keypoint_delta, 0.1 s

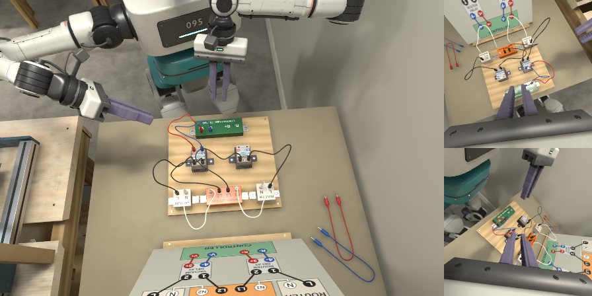R -216 653 379, 71 71 5, 48 -43 -76, 14. L -22 682 467, -6 94 -35, -99 -1 14, 19. Base. Camera 930, -2 91 40, 100 2 0

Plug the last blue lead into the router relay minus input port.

R500500499500500501500500501 L532489479501500501501500501 B500500500
